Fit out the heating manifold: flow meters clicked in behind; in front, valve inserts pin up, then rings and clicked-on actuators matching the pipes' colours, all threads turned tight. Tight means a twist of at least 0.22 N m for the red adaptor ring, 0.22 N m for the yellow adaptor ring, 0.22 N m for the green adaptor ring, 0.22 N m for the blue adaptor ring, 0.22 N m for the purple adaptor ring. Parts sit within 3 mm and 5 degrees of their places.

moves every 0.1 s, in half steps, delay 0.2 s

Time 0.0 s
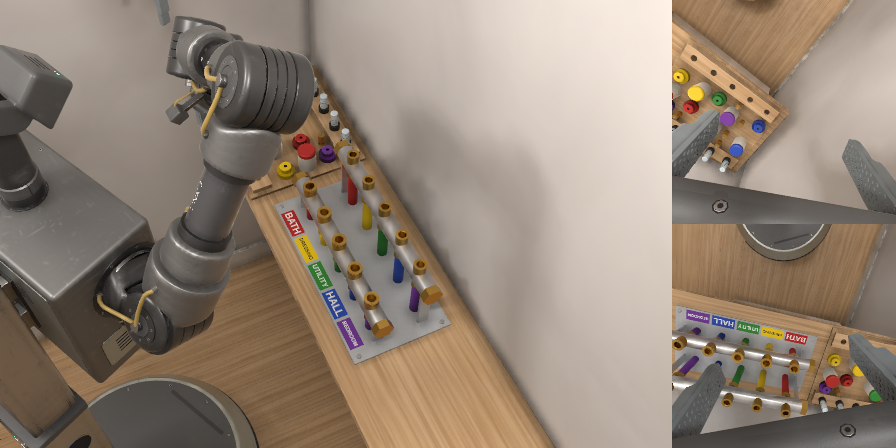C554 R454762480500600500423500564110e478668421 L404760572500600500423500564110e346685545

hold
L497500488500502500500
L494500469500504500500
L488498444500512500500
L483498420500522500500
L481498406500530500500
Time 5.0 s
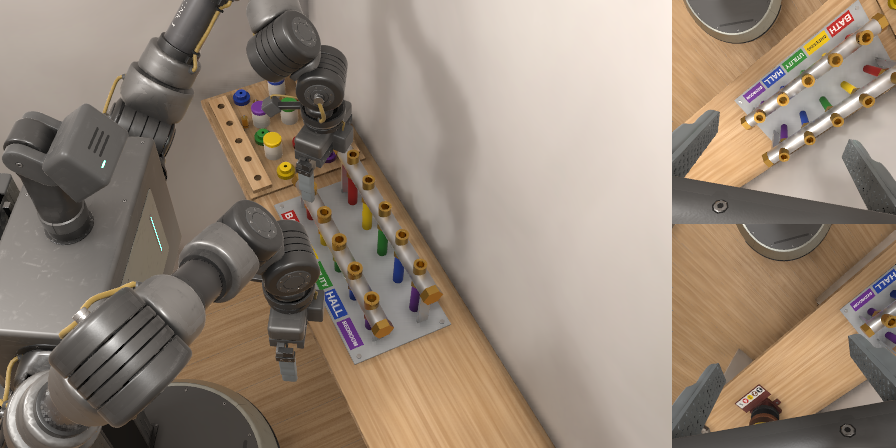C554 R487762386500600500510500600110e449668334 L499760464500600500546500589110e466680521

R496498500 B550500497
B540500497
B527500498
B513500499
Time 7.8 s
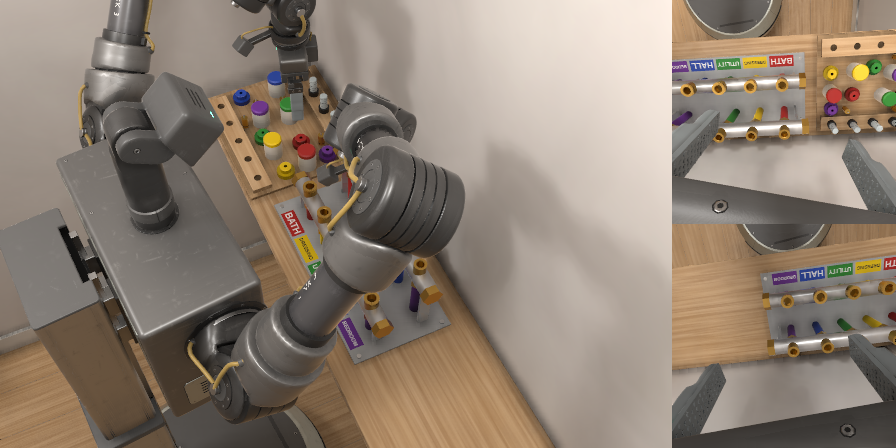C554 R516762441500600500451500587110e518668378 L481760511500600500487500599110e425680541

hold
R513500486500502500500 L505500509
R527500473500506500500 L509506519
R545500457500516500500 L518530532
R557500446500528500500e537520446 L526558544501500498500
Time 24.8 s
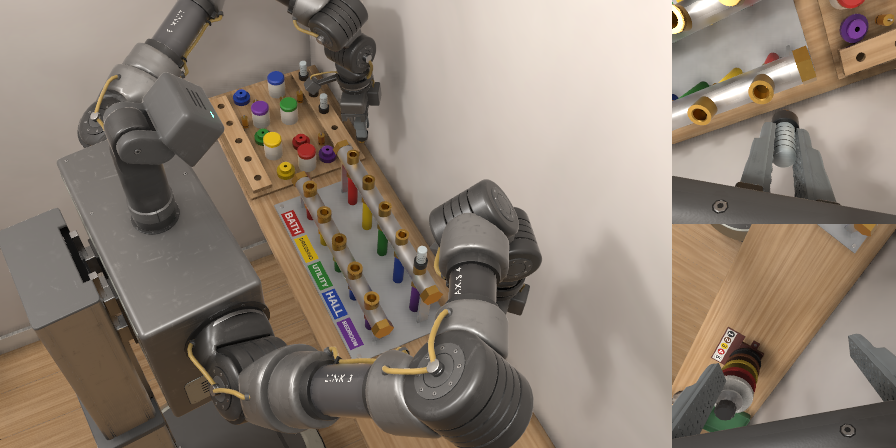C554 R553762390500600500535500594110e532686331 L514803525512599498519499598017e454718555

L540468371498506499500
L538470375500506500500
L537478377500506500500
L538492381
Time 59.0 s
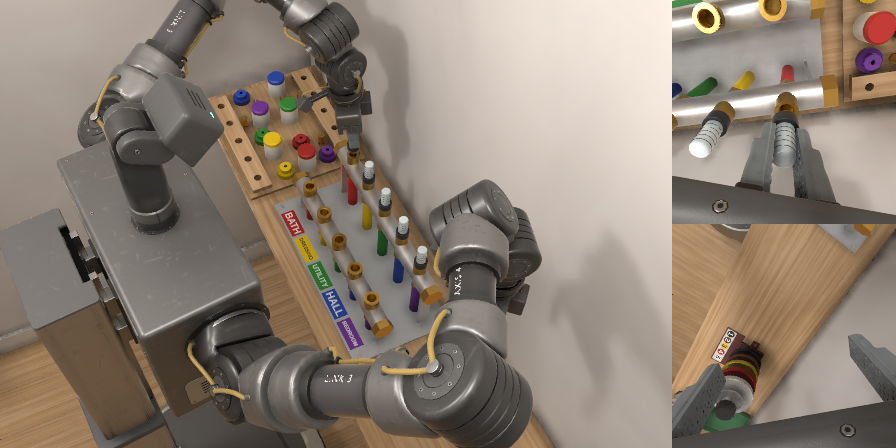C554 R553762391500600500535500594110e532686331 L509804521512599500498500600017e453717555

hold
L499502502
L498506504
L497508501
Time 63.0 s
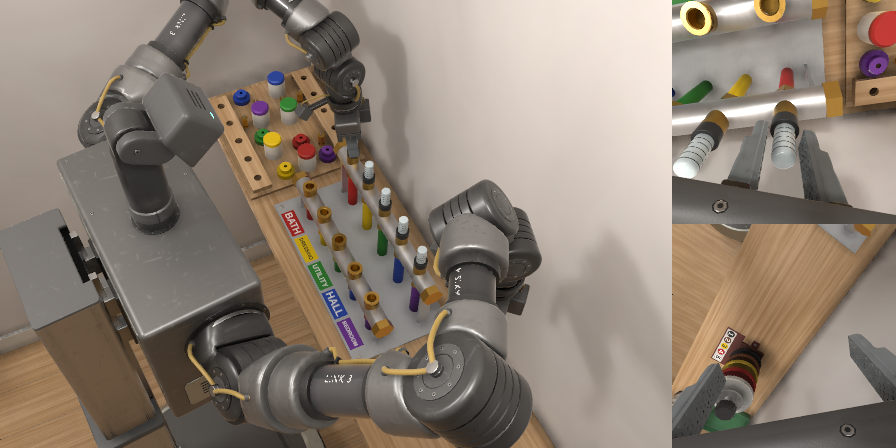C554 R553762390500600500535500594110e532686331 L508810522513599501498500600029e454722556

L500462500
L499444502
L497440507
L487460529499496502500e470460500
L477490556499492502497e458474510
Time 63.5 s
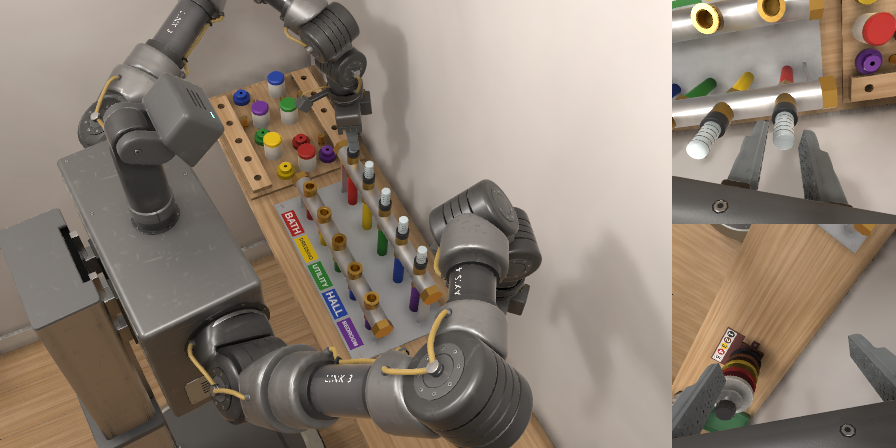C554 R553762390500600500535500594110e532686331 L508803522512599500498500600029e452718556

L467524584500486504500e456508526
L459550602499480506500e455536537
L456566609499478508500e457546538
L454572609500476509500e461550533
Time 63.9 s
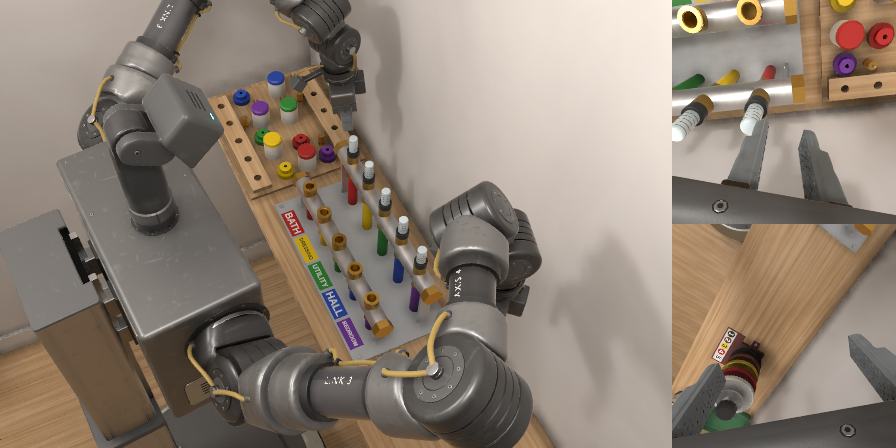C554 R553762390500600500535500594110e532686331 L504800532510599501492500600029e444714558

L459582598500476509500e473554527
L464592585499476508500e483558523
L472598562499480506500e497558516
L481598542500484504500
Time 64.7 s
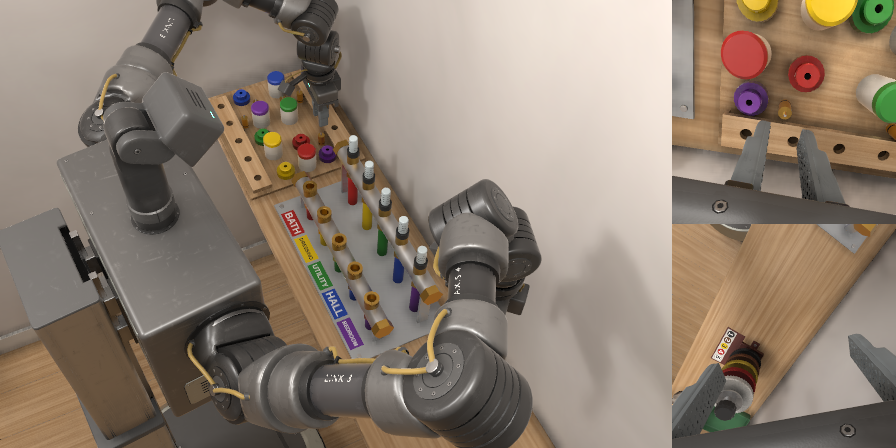C554 R553762391500600500535500594110e532686331 L490834564499600500465500594026e437736568

L501500498
hold
hold
hold
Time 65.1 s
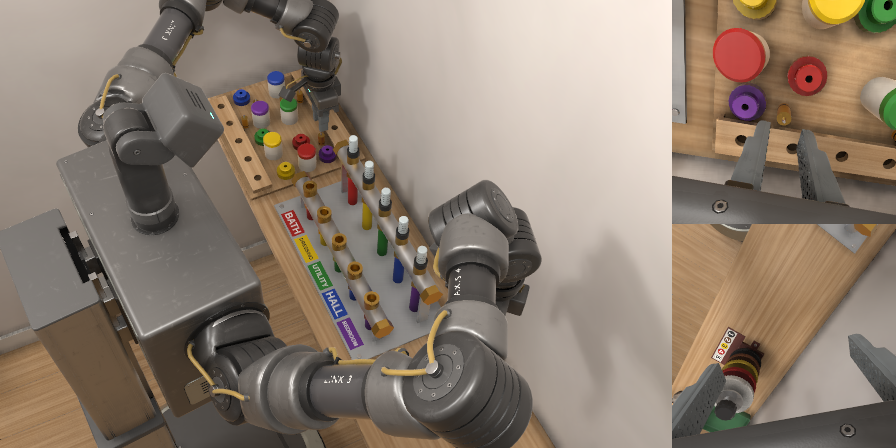C554 R553762390500600500535500594110e532686331 L490837564499600500464500593026e437738568

L500520500
L500540500
L500554500
L499550502
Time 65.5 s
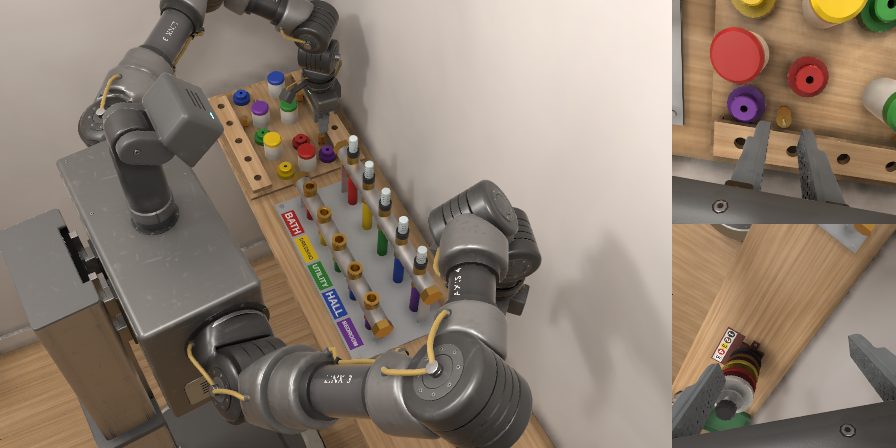C554 R553762390500600500535500594110e532686331 L490840564499600500464500593026e438739568

L499532502
hold
hold
L499498497501500498481
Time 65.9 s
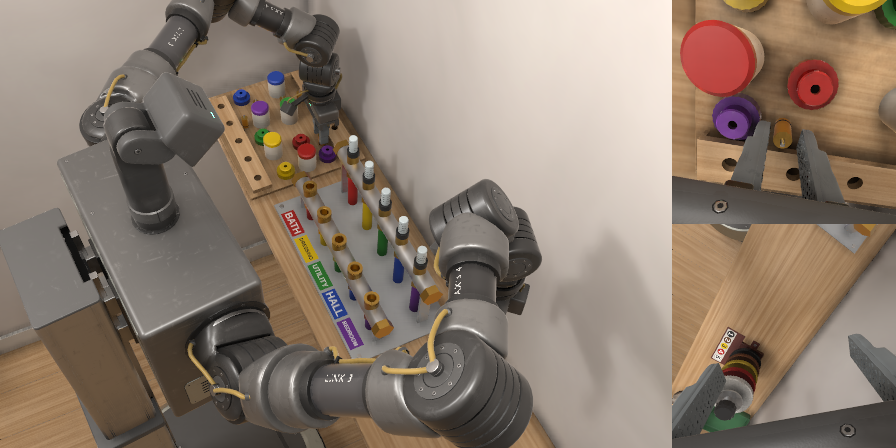C554 R553762391500600500535500594110e532686331 L490848565499600500464500593026e440745568

hold
L500500500500500500500
hold
hold
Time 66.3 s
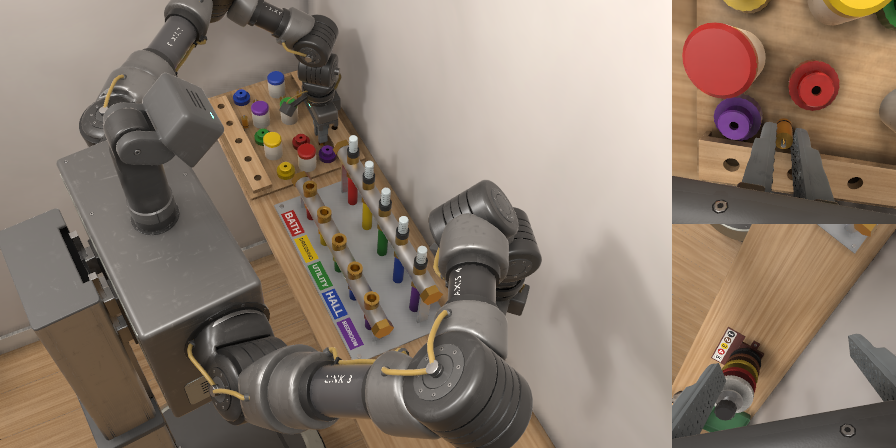C554 R553762390500600500535500594110e532686331 L490848564500600500464500593015e439745568

hold
L500484500
L500466500
L501442498
L500424491500502500500
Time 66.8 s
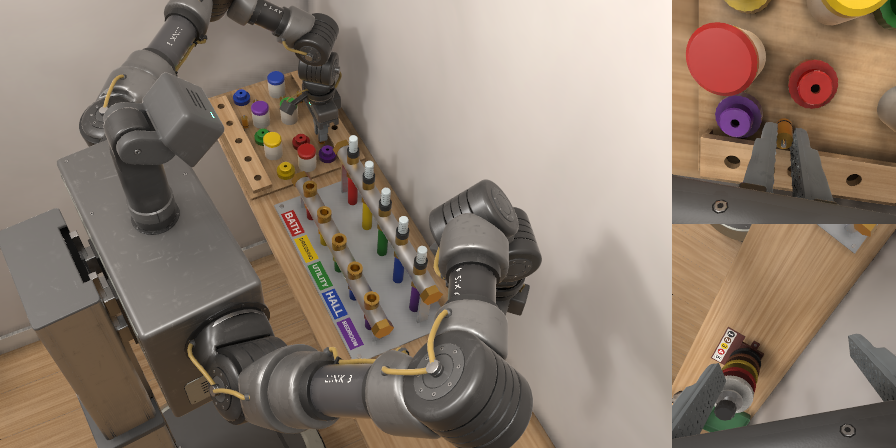C554 R553762390500600500535500594110e532686331 L490846564500600500464500593014e439744568

L500404476500510500500
L496394455499518502500e488434492
L495410423499524502500e499440488
L494436395500528500500e514452484
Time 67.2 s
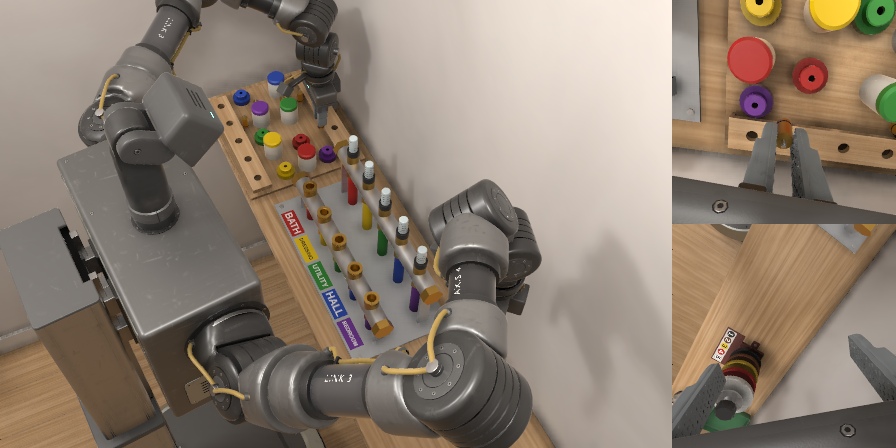C554 R553762390500600500535500594110e532686331 L490829561500600500469500595014e436736568

L495468378500530500500e536472479
L499486368499532502500e556480472
L503498366499532502500e573486464
L508498364497532501500e584488454
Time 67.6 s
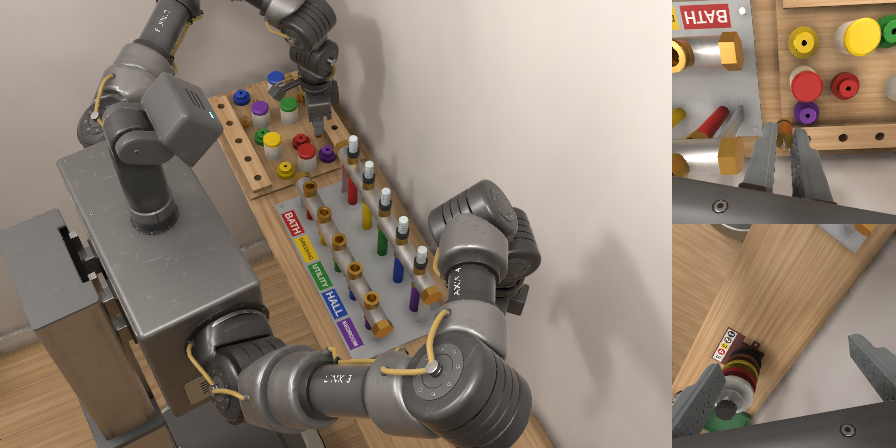C554 R553762390500600500535500594110e532686331 L489817539500600501488499599014e438725565

L513498363497532501500e590486446
L516498365497532501500e596486431
L523498364498532499500
L529498366498530499500
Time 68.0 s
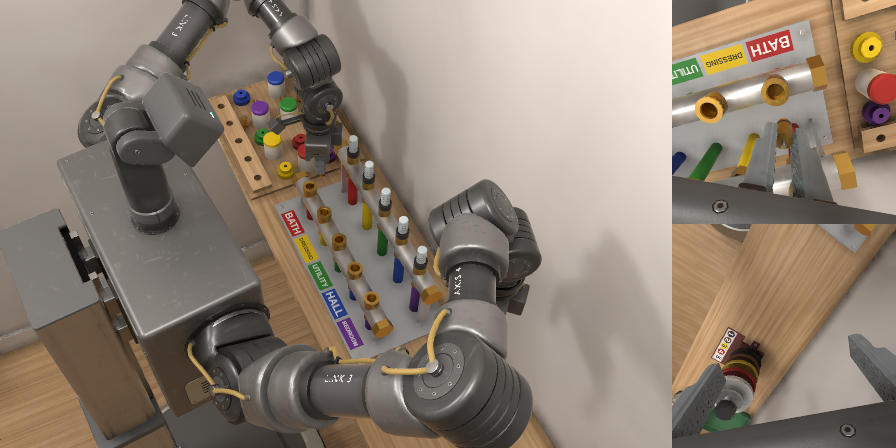C554 R553762390500600500535500594110e532686331 L491817515500600501509499600014e455722556

L534496370500530500500
L538496370500532500500
L541496374500532500500e576496389
L546496376498530499500e564496386
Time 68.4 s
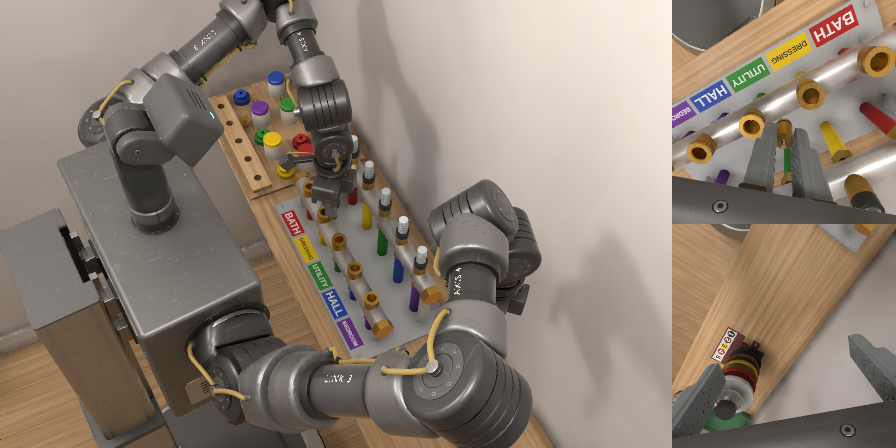C554 R553762390500600500535500594110e532686331 L497816487500600500531500595014e476721537

L550496378498528499500e554498384
L553498381498524499500e545502389
L547502400498516499500e534508399
L538508420498510499500
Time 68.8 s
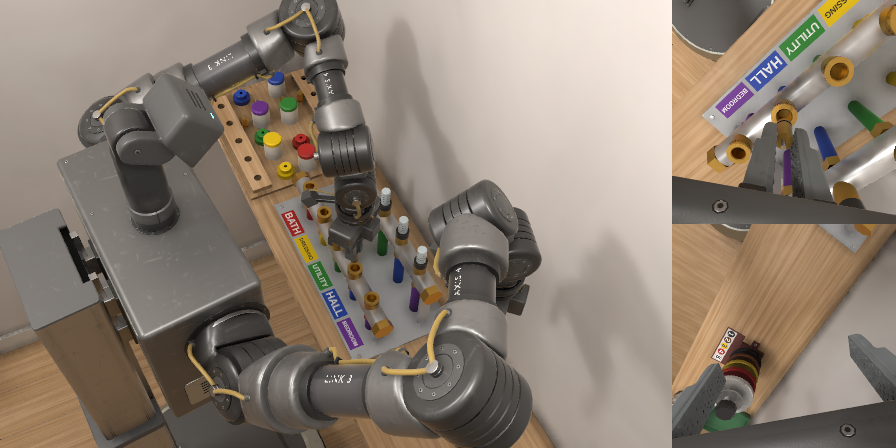C554 R553762390500600500535500594110e532686331 L508816457499600500553500585014e490720513

L522520455
L510526483
L503520497
hold
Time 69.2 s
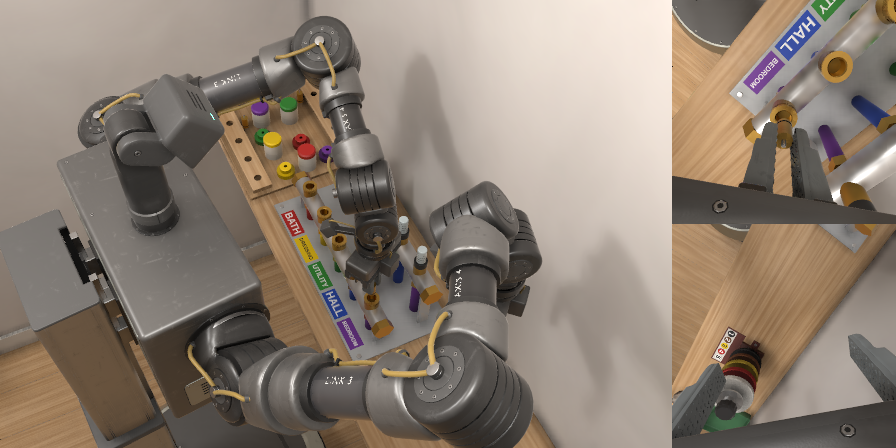C554 R553762390500600500535500594110e532686331 L515818443499600500558500581014e496723496

hold
hold
hold
hold
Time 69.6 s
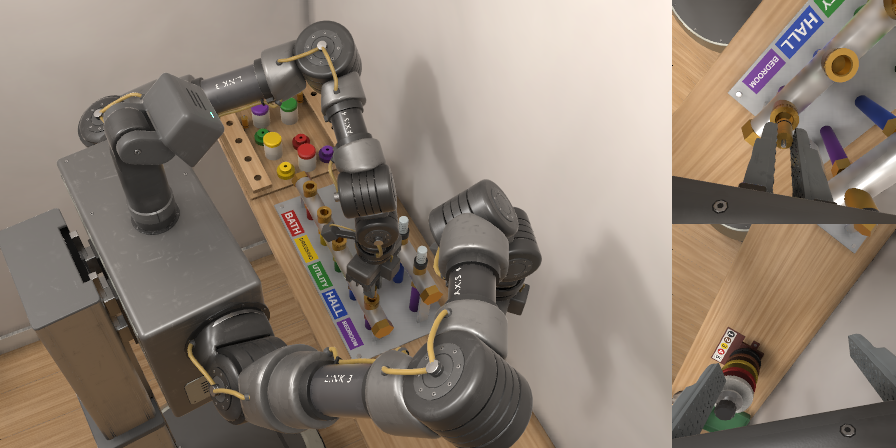C554 R553762390500600500535500594110e532686331 L516820443500600499558501581014e497725496

L498500504
hold
hold
hold
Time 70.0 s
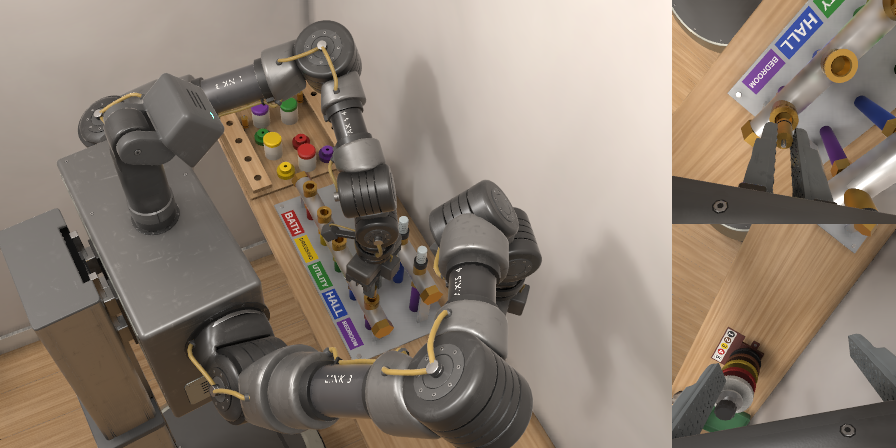C554 R553762390500600500535500594110e532686331 L515820443500600500558501581014e497725496

L497502501
L496504500
L497508501
L499510502
L500514500
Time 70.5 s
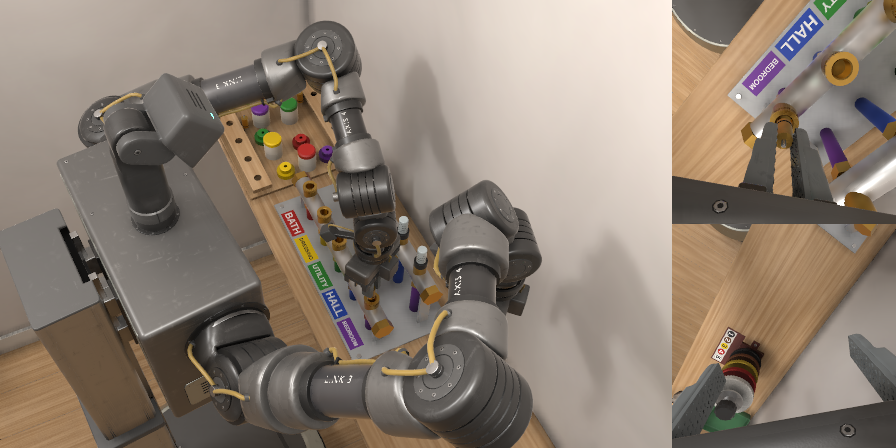C554 R553762390500600500535500594110e532686331 L515821443500600500558501581014e497725496

L500516500
L498516499
L497516501502500501500
L497516501
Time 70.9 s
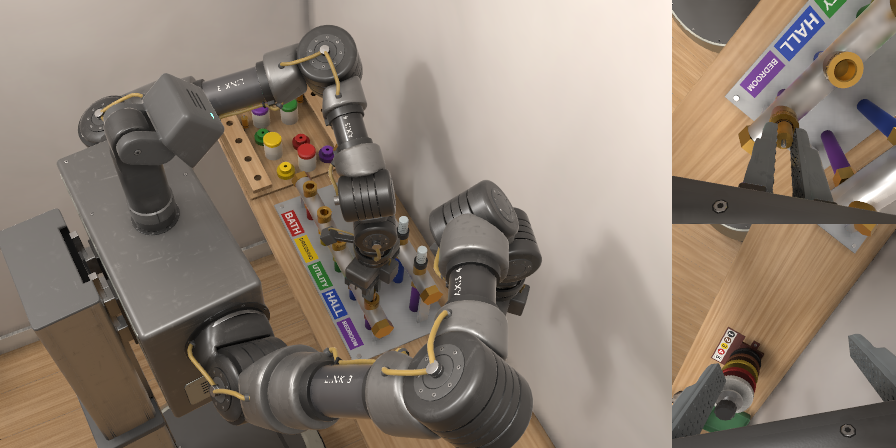C554 R553762390500600500535500594110e532686331 L515824443500600499558500581014e497727496

L497514501
hold
hold
L497504501500500500513
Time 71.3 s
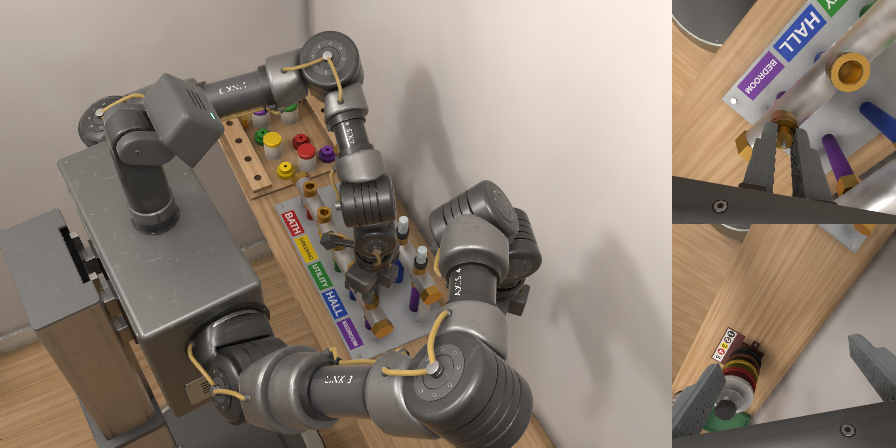C554 R553762390500600500535500594110e532686331 L515827443500600500558500581014e498730495

hold
hold
hold
hold
hold
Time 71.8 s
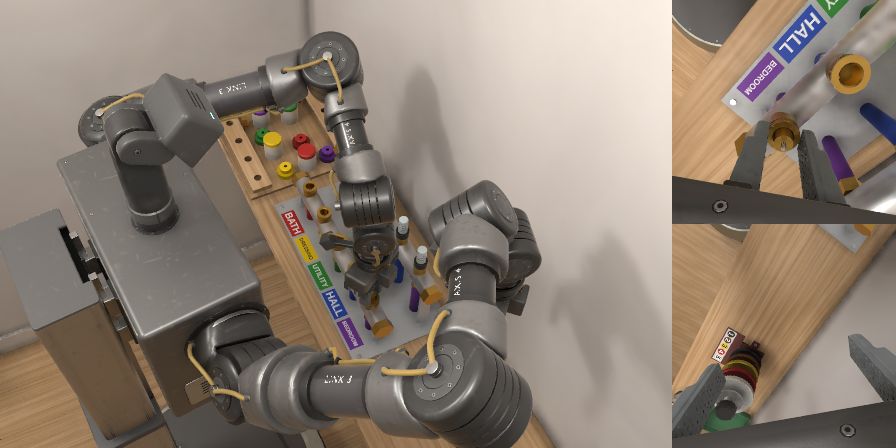C554 R553762390500600500535500594110e532686331 L515827443500600500558500581027e498730495

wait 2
L500482500
L499466502
L493454510
L486450527e482456531
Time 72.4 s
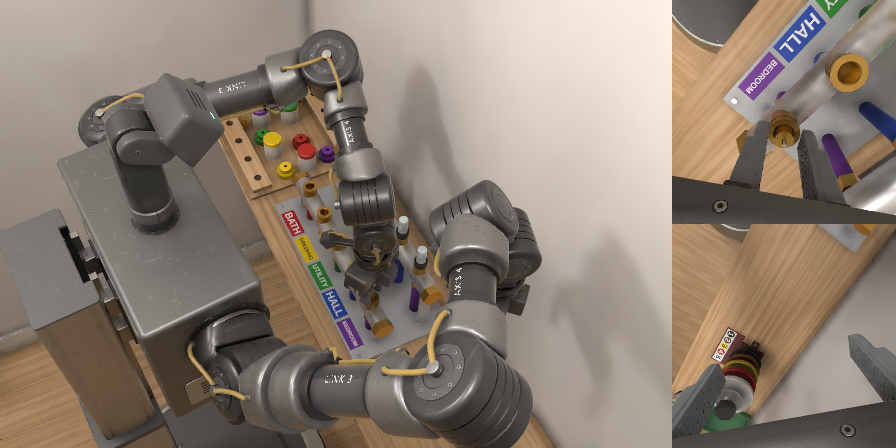C554 R553762390500600500535500594110e532686331 L515825443500600500558500581027e498729495

L471462559500496500500e475464561
L456482590500490500500e468482591
L444500611500484500500e460494609
L441510618499478502500e452502612
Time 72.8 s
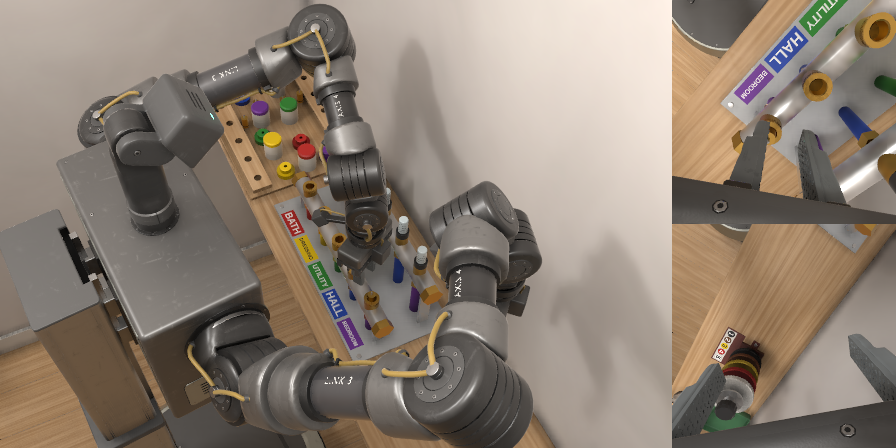C554 R553762390500600500535500594110e532686331 L512817449500600500557500582027e494721502

L441514618499476502500e443506613
L439514617500476500500e435512611
L439514617502476501500e426510607
L439514617502476501500e416512605
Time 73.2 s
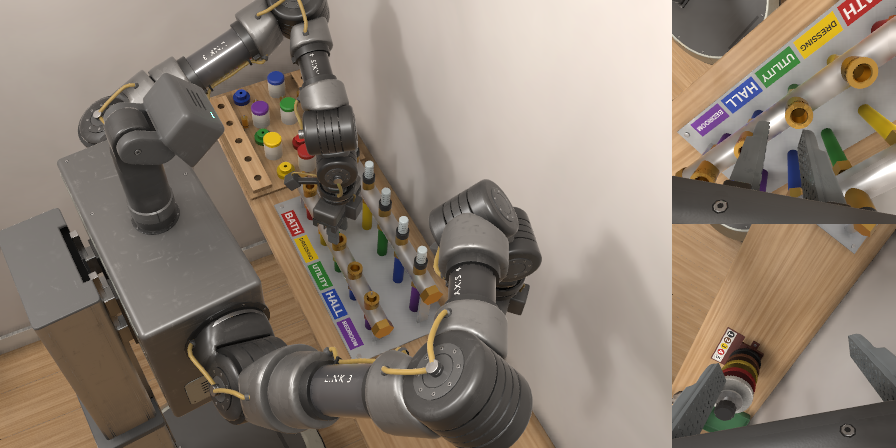C554 R553762390500600500535500594110e532686331 L498818476500600500543500590027e484721526

L441514618500476500500e403514599
L440514620500474500500e391516598
L438514619501474503500e381516591
L438514619502476501500e373520579
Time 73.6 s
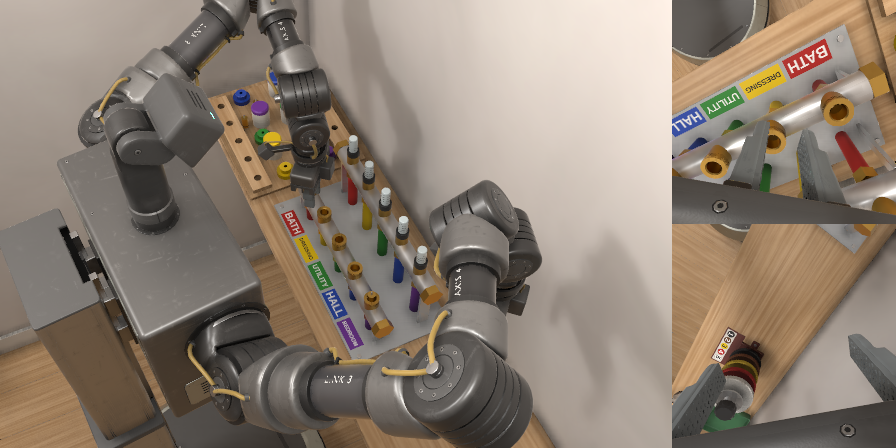C554 R553762390500600500535500594110e532686331 L485821501501600500526500596027e466724548

L441512618502476501500e370522567
L441512618500476500500e365522554
L438514619500474500500
L438514619502476501500
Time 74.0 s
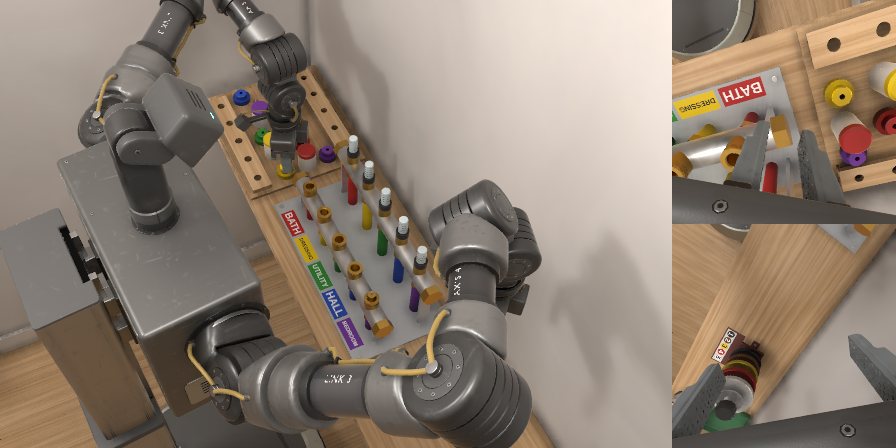C554 R553762390500600500535500594110e532686331 L472824526500600500508500600027e439728565

L439514622502476501500
L440514620502476501500
L440514620502476501500e401528502
L441514618502478501500e414522497
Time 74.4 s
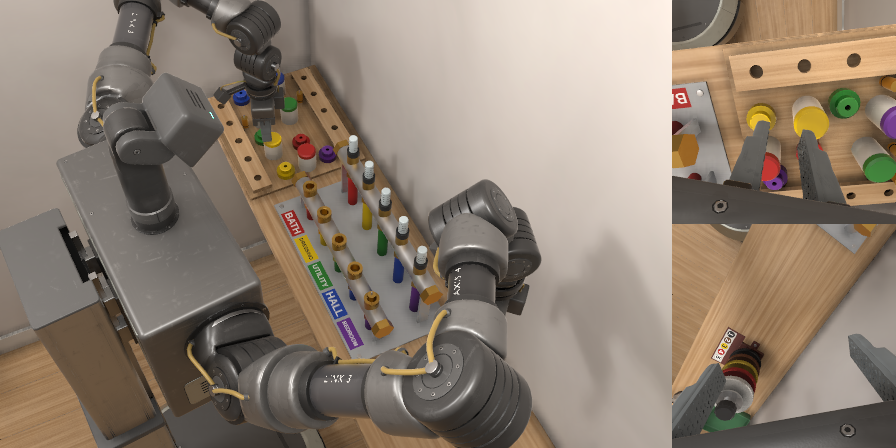C554 R553762390500600500535500594110e532686331 L459827551500600499490501600027e411735572

L449524604503484499500e439522495
L460534585502490501500
L476536555
L490532526
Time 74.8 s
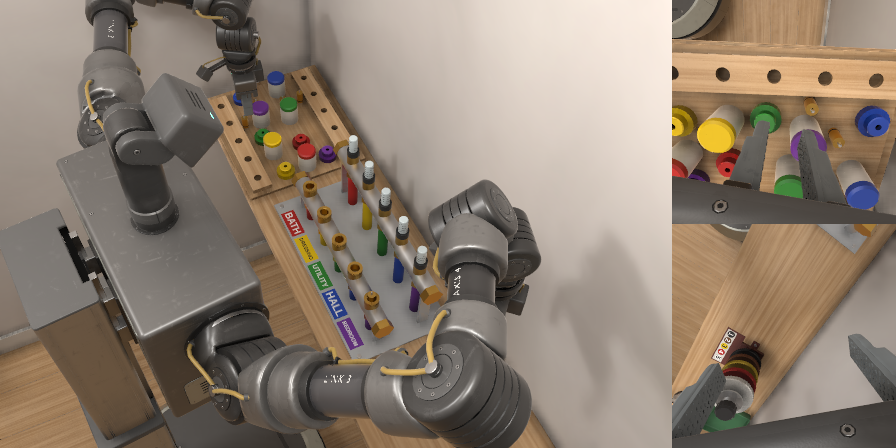C554 R553762390500600500535500594110e532686331 L448831571500600499478501597027e392741572

L500520509503500499500
hold
hold
hold
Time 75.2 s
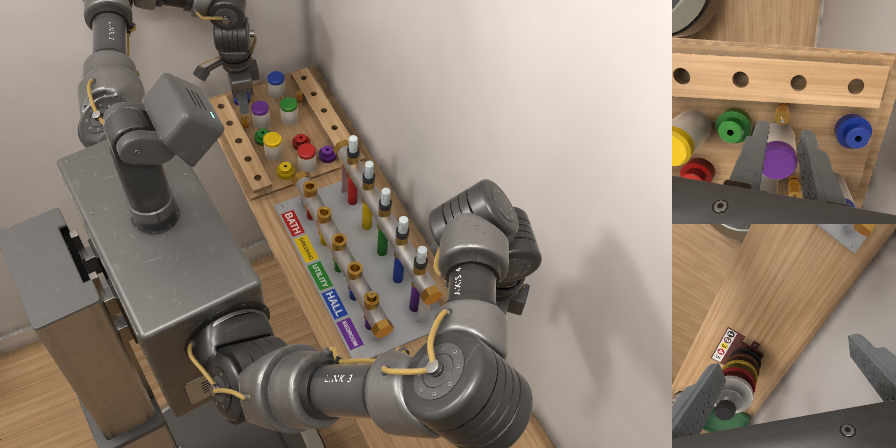C554 R553762390500600500535500594110e532686331 L445838579500600500476500597027e390744572

hold
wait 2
L503498499
hold
L501500498
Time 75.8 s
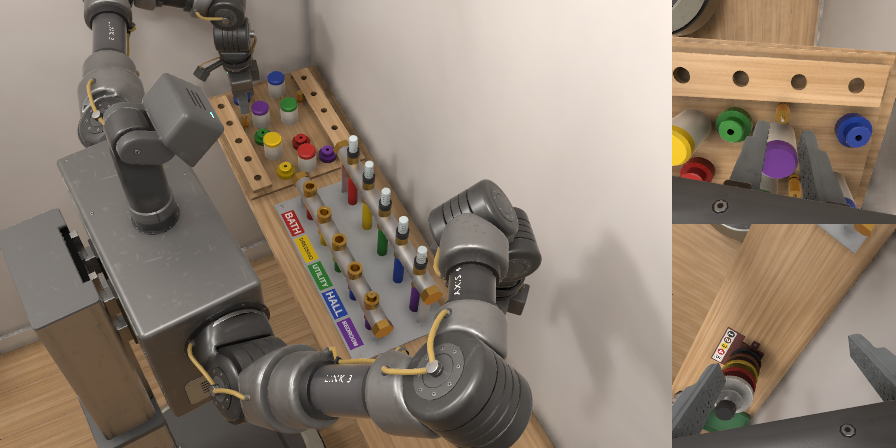C554 R553762390500600500535500594110e532686331 L445837579500600500476500597027e390744572

hold
hold
L496520498
L495542498e508522501
L496554498e507530503
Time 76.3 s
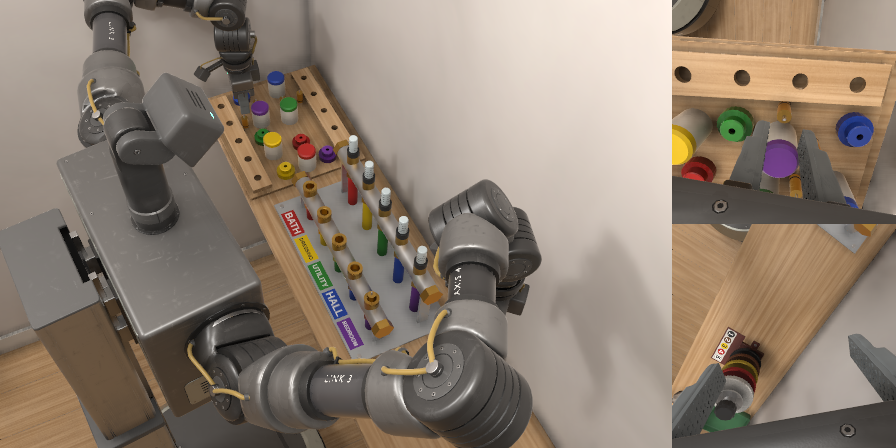C554 R553762390500600500535500594110e532686331 L445838579500600500476500597027e390743572

L500550500e507530503
L500530500
hold
hold
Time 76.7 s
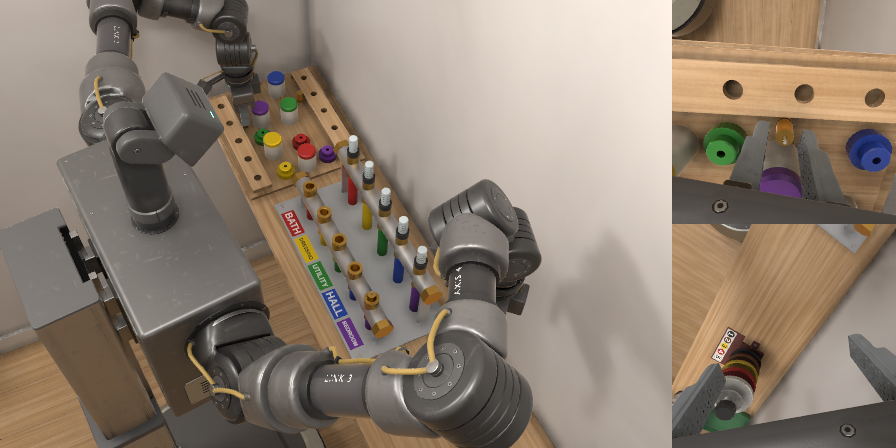C554 R553762391500600500535500594110e532686331 L445848579500600500476500597027e392749573

L498498499500500500480
hold
hold
hold
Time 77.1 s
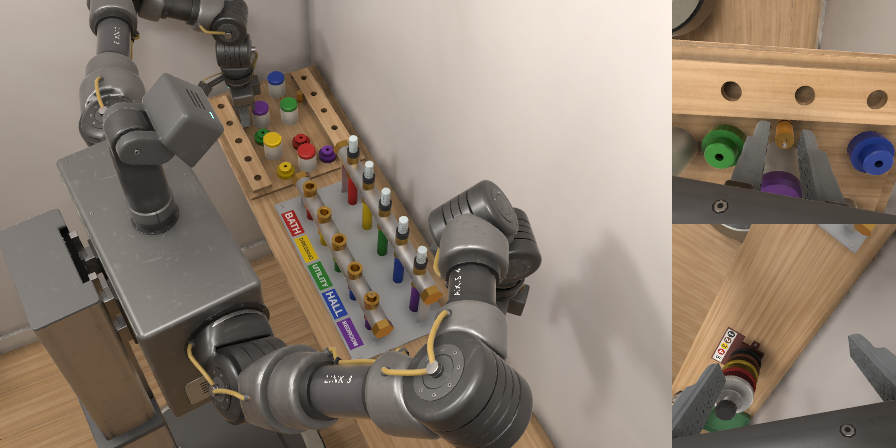C554 R553762390500600500535500594110e532686331 L445848579500600500476500597019e392749573

hold
hold
L500484500
L501466498
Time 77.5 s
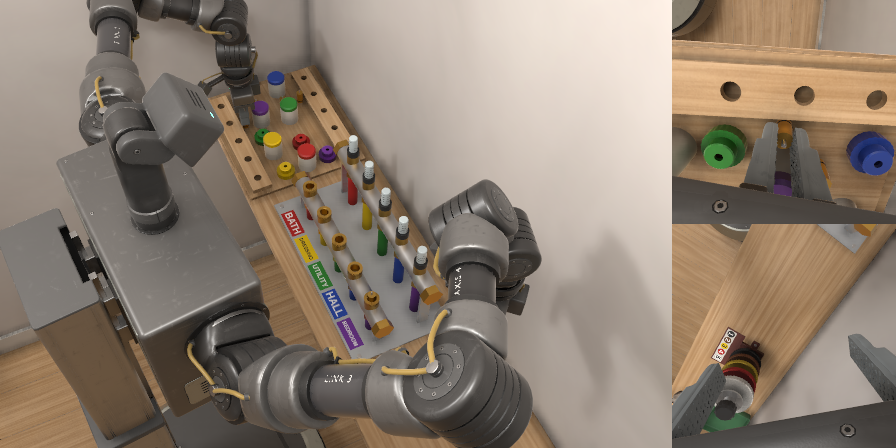C554 R553762390500600500535500594110e532686331 L445848579500600500476500597014e392749573

L502442495
L507424485500502500500
L522412460500508500500
L538414429499516502500e530458502
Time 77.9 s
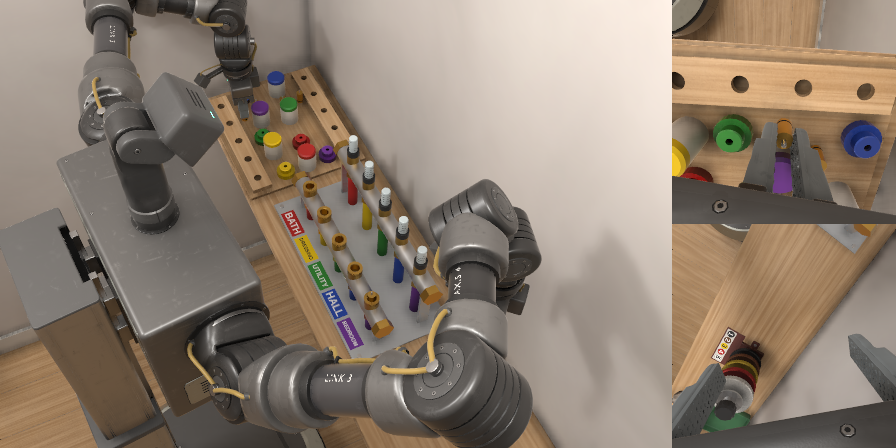C554 R553762391500600500535500594110e532686331 L445840578500600500476500597014e390748572

L551430405499522502500e553448504
L559452388499526502500e577452504
L562474381499528502500e598462502
L566486376497528501500e620454492
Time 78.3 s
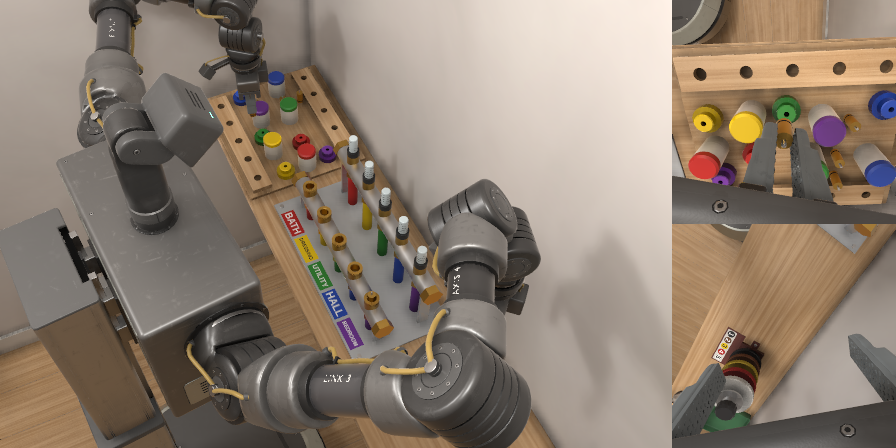C554 R553762390500600500535500594110e532686331 L453824563500600501488499599014e394740572

L563490377498528499500e626448482
L563486377498528499500e631452471
L563486373498528499500e641464458
L563488373497528501500e642470447
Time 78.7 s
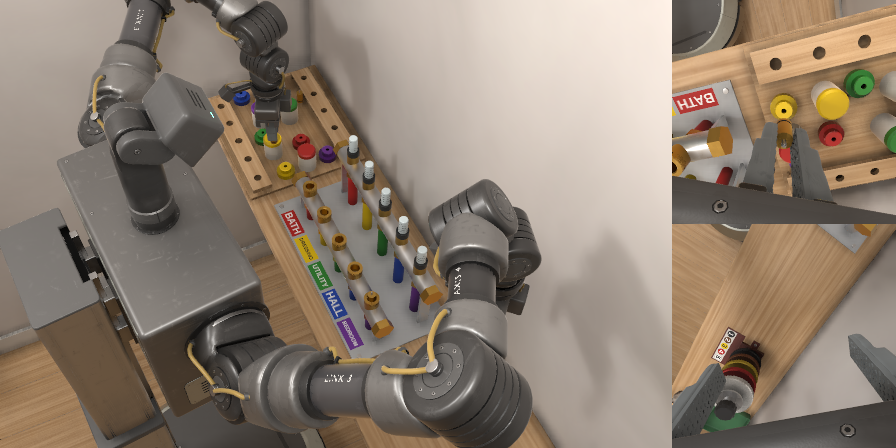C554 R553762391500600500535500594110e532686331 L467820538500600501508499600014e418730571

L564488375497526501500e639474435
L564488375498528499500e633476423
L564486375498528499500e624478413
L563486377498528499500e613482404
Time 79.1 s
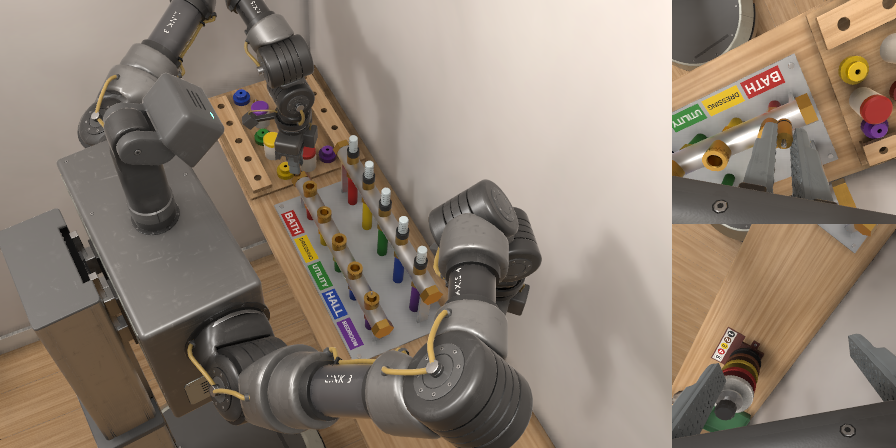C554 R553762390500600500535500594110e532686331 L480817512500600500527500596014e447723560

L563486377500528500500e605486398
L561488378500526500500e591488394
L563488379498524499500e579490391
L561490383498522499500e568494392
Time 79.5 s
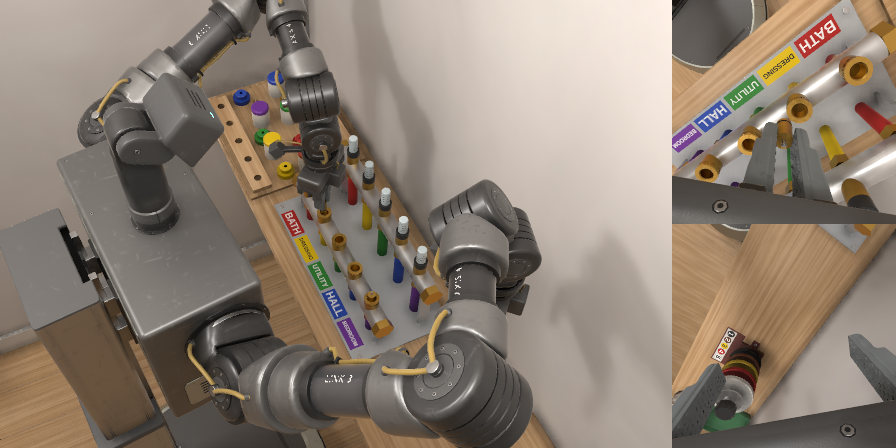C554 R553762390500600500535500594110e532686331 L494814487500600501546500589014e472718541

L552506398498516499500
L539524423498510499500
L523534458
L508538486
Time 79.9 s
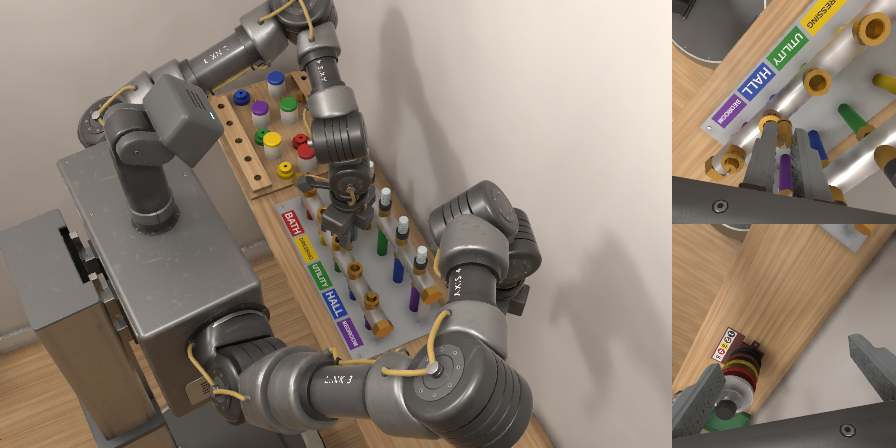C554 R553762390500600500535500594110e532686331 L506814464499600500558500582014e487718518

L500524500
L499508502
hold
hold
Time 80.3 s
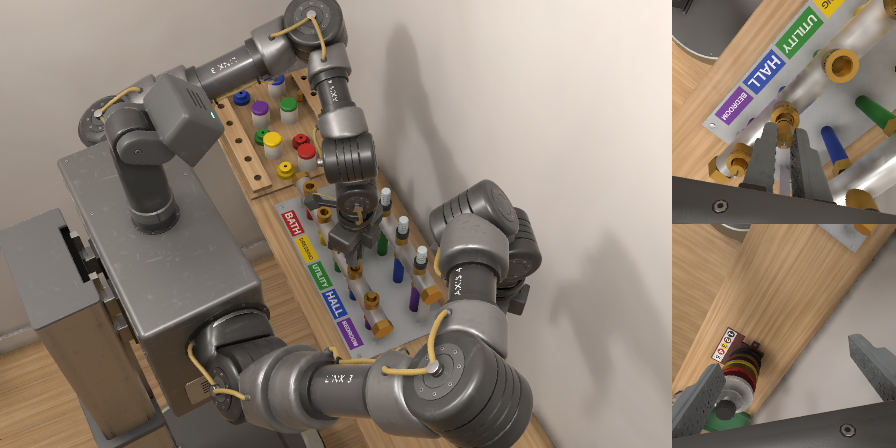C554 R553762390500600500535500594110e532686331 L508820460500600499559501581014e492724513

hold
hold
L499500502
L497500503
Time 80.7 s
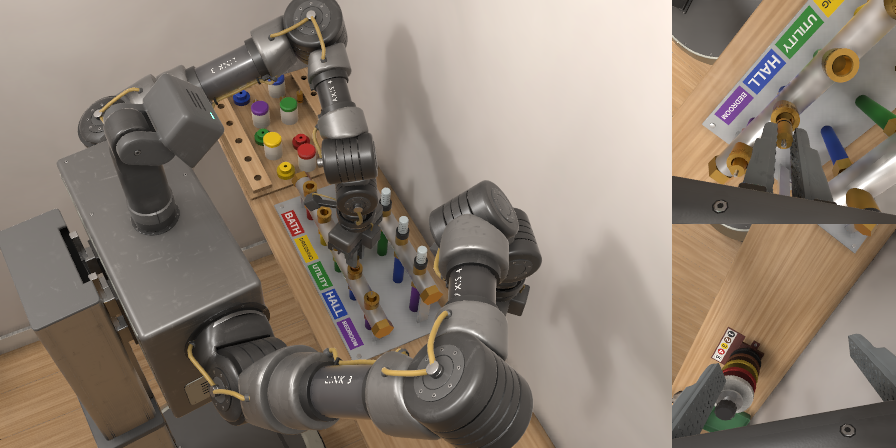C554 R553762390500600500535500594110e532686331 L508820460500600500559500581014e492724513

L497500501
hold
hold
L500502500
L500506500502500501500
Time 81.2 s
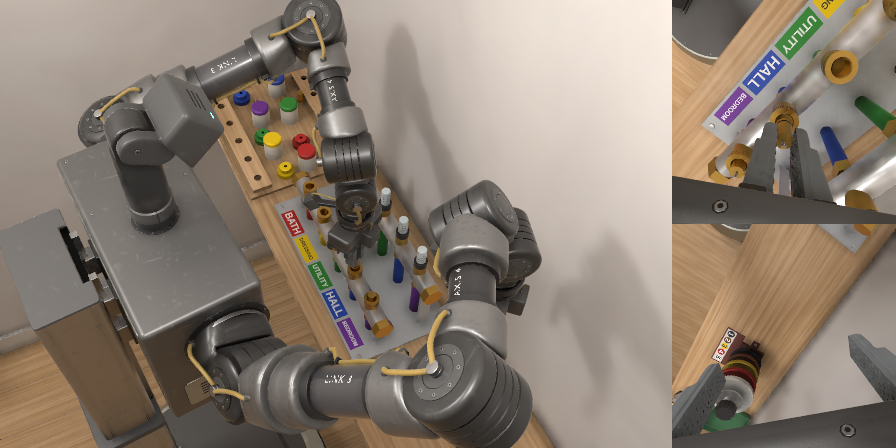C554 R553762390500600500535500594110e532686331 L508820460500600499559500581014e492724513

L500508500
L500510500
L500514500
L500516500
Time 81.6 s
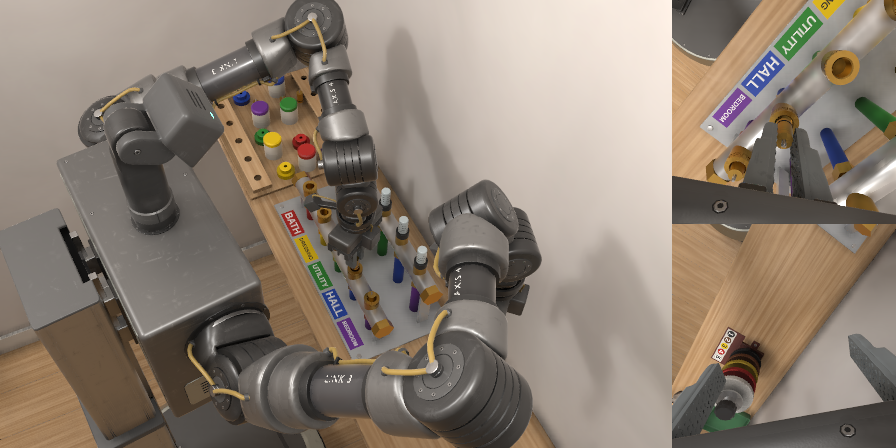C554 R553762390500600500535500594110e532686331 L508822460500600500559500581014e492725512

L500516500
L500516500
L500514500
L500512500
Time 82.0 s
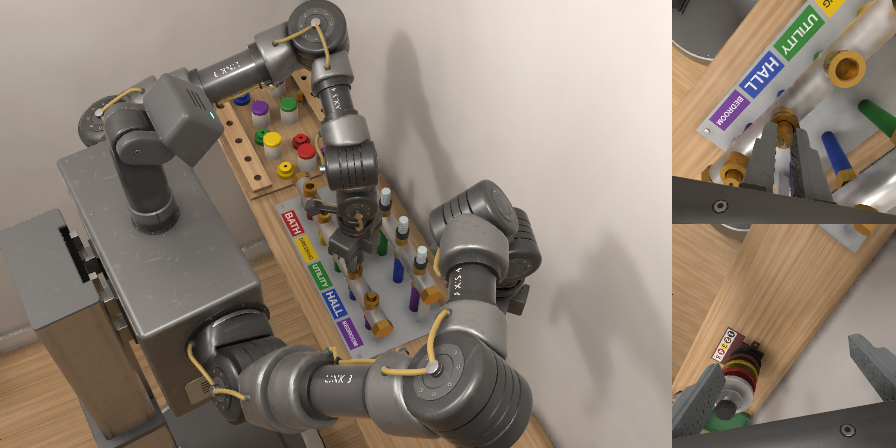C554 R553762390500600500535500594110e532686331 L508825460499600500559500581014e493727512

L498508499
hold
hold
L500500500500500500500
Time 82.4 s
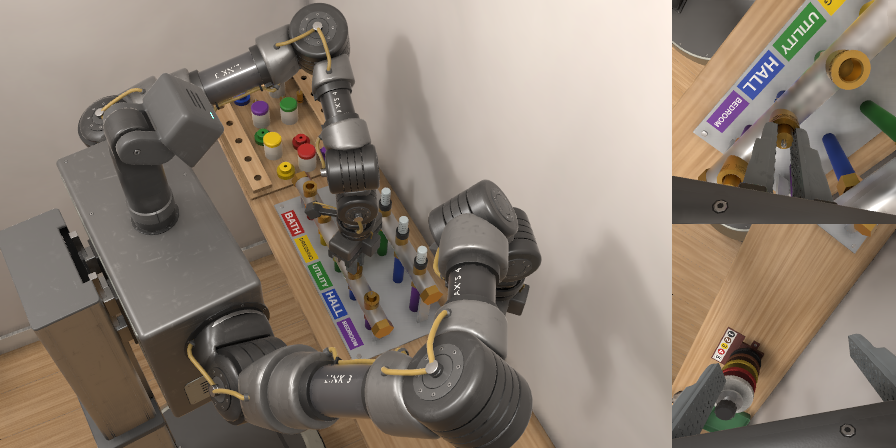C554 R553762390500600500535500594110e532686331 L508827460500600500559500581014e493729512

hold
hold
hold
L500500500500500500513
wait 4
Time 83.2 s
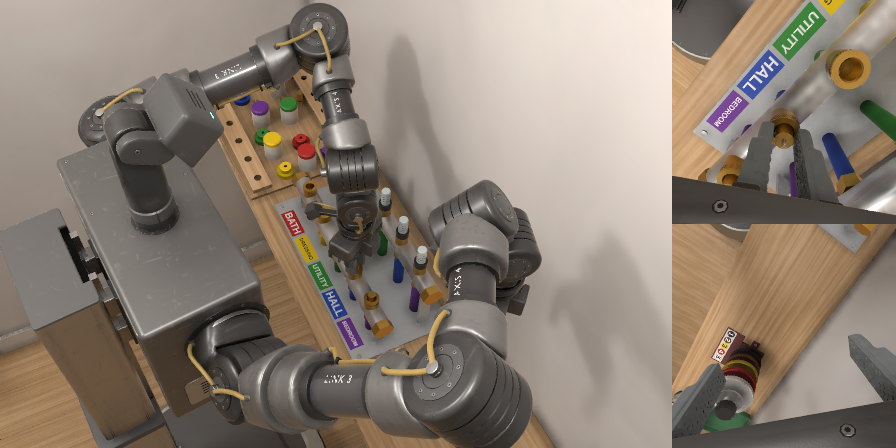C554 R553762390500600500535500594110e532686331 L508827460500600500559500581020e493729512

hold
L497486501
L497472501
L498452505
L495442515
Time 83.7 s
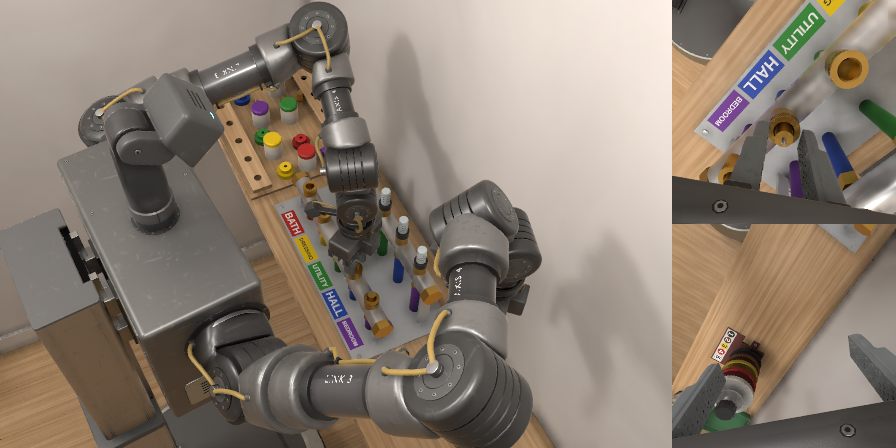C554 R553762390500600500535500594110e532686331 L508825460500600500559500581027e493728512

L487444544500502500500
L477458575500506500500
L471482601500510500500e443478589
L464504615499512502500e436498599
